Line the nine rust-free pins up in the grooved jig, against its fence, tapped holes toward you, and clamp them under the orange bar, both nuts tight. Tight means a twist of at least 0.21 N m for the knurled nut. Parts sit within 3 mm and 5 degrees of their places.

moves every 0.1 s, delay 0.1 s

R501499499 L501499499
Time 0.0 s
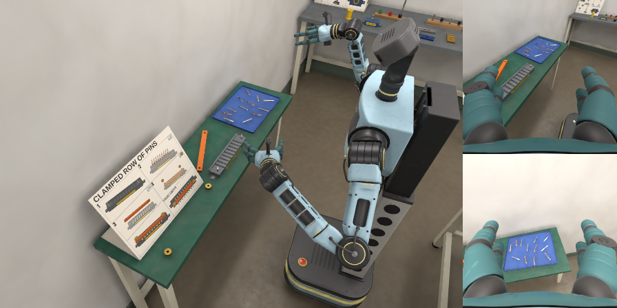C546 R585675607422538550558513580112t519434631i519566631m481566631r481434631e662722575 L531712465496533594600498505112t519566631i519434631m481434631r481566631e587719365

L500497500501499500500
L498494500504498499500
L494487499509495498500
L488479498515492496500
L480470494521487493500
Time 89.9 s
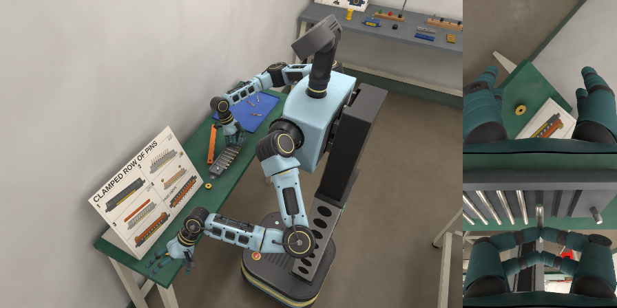C546 R512767524541589479547500588000t519494610i519508610m481506608r481494608e556703571 L449760372454584471421446470112t519566631i519434631m481434631r481566631e549713371

hold
hold
hold
R501509500
R501517500
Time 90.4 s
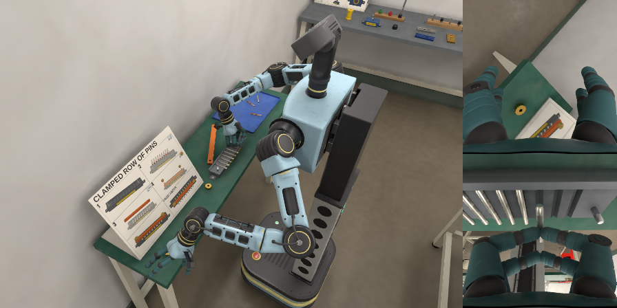C546 R512767524540589479547500588000t519494610i519508610m481506608r481494608e556703571 L449760372454584471421446470112t519566631i519434631m481434631r481566631e549713371

R501520500
R500516501
R499509502t500504497
R497504502
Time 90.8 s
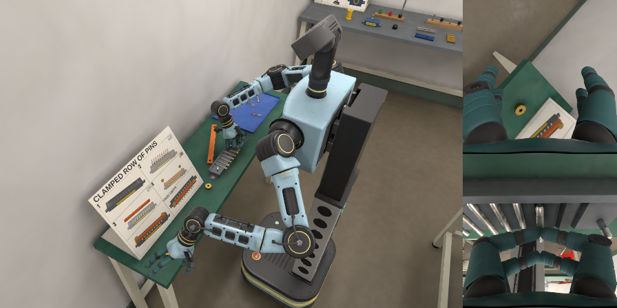C546 R512773524540589478547500588000t519494610i519508610m481506608r481494608e556705570 L449760372454584471421446470112t519566631i519434631m481434631r481566631e549713371

hold
hold
hold
Rt500505496m500495497r500505497
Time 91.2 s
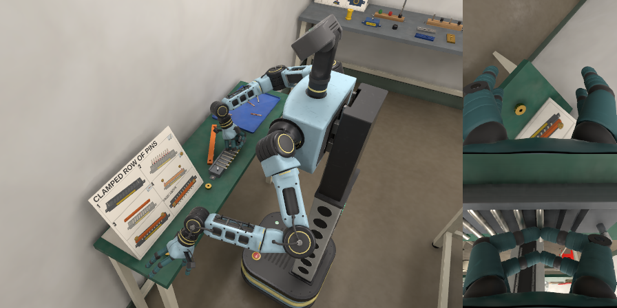C546 R511773524540589479547500588000t519494610i519508610m481506608r481494608e556705569 L450760372454584471421446470112t519566631i519434631m481434631r481566631e549713371

Ri500491494m500494496r500506496
Rt500506495i500490493m500493495r500507495
Rt500505496i500492494m500494496r500506496
Rt500502499i500497498m500498499r500502499
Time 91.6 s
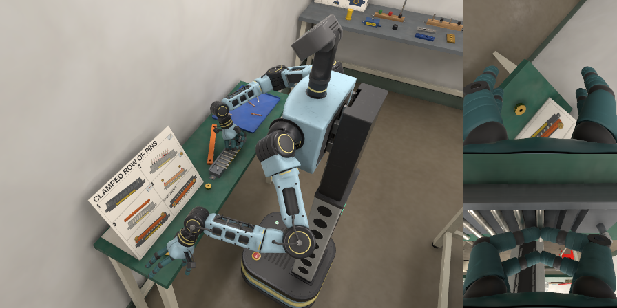C546 R511773524540589479547500588000t519494610i519508610m481506608r481495608e556705569 L449760372454584471421446470112t519566631i519434631m481434631r481566631e549713371

Rt500499500i500501500m500501500r500499500
Rt500496500i500504500m500504500r500496500
Rt500494500i500506500m500505500r500495500
Ri500504500
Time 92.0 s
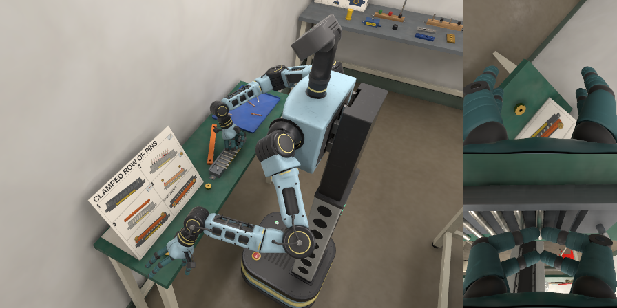C546 R511773525540589479547500588004t519490610i519511610m481509608r481491609e555705569 L449760372454584471421446470112t519566631i519434631m481434631r481566631e549713371

Rt500497499r500497500
Ri500500499
Rt500500499
R501495501m500501500
R501489501
R503480506500497500500
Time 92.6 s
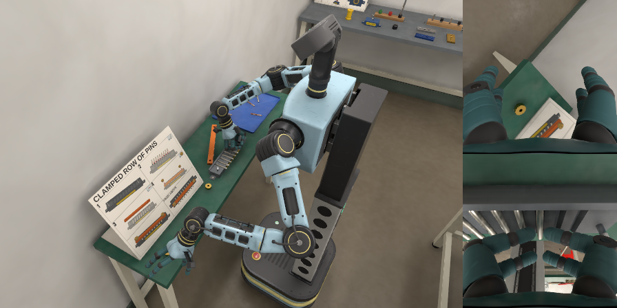C546 R511773525540589479547500588008t519488609i519512609m481511609r481489609e556705569 L449760372454584471421446470112t519566631i519434631m481434631r481566631e549713371

R505474513500493500500
R508475528501484501500e505482515
R512480543501476503500e510480520
R515486554502470506500
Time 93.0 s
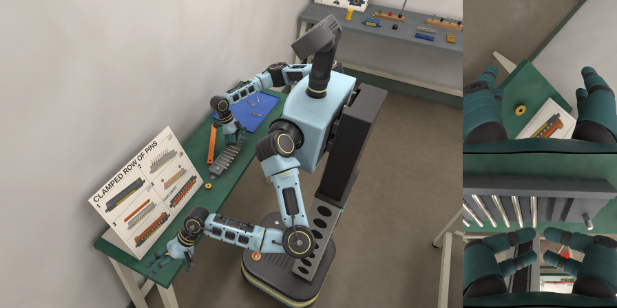C546 R512766528541589481541500591008t519488609i519512609m481512609r481488609e557702572 L449760372454584471421446470112t519566631i519434631m481434631r481566631e549713371

R517490559501467508500
R517493561501466509500
R517495561501466508500
R517497561500466507500
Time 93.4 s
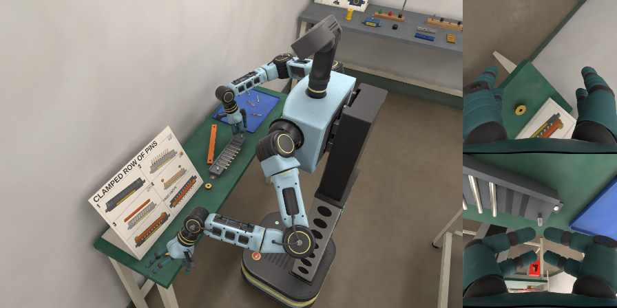C546 R517763548536593498504501600008t519488609i519512609m481512609r481488609e567695583 L449760372454584471421446470112t519566631i519434631m481434631r481566631e550713371

R517497562500466504500
R518499562501465500500e527485516
R518500562502465496500e521486512
R517501561504466493500e516487509
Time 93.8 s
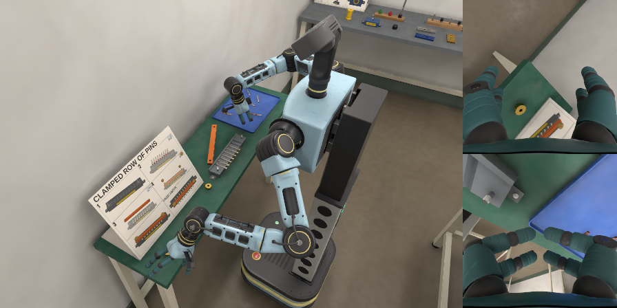C546 R523762568530595510467500594008t519488609i519512609m481512609r481488609e576690588 L449760372454584471421446470112t519566631i519434631m481434631r481566631e549713371

R516501560506466491500e513489507
R516502560508466490500e513490506
R516503560508466491500
R517503560508466493500
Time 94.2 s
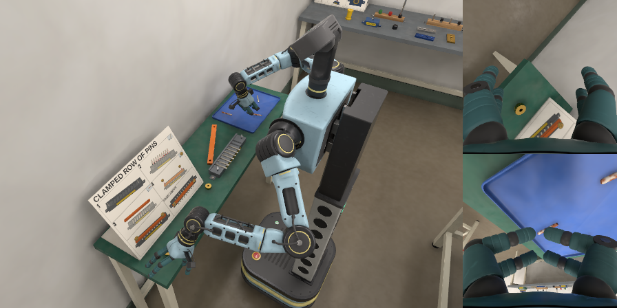C546 R527763585532592525438500579008t519488609i519512609m481512609r481488609e580688590 L449760372454584471421446470112t519566631i519434631m481434631r481566631e549713371

R518504561507466495500
R518505561504466497500
R518506562502465499500
R518508563499465501500
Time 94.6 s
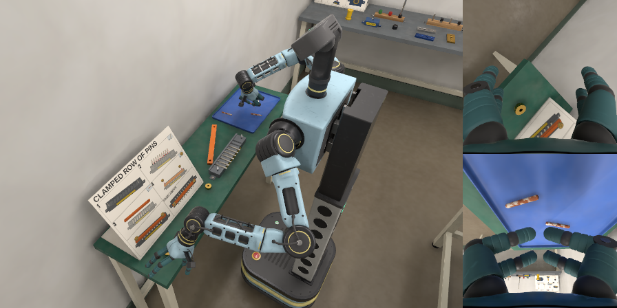C546 R532764605525587542414500551008t519488609i519512609m481512609r481488609e588685592 L449760372454584471421446470112t519566631i519434631m481434631r481566631e549713371

R518509562498465501500
R517511558497468501500e535493501
R515512551498471501500
R511512539499479501500
